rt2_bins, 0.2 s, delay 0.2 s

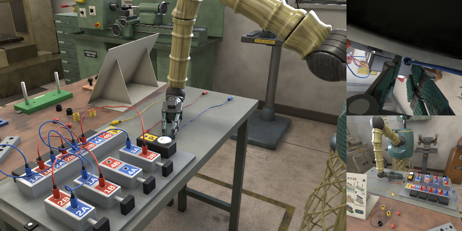R 432 -601 30, 69 67 -27, -69 72 0, 22. Camera 1036 171 548, -57 -71 -42, -77 63 -1

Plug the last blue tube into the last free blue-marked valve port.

0 128 129 128 128 128 128 254
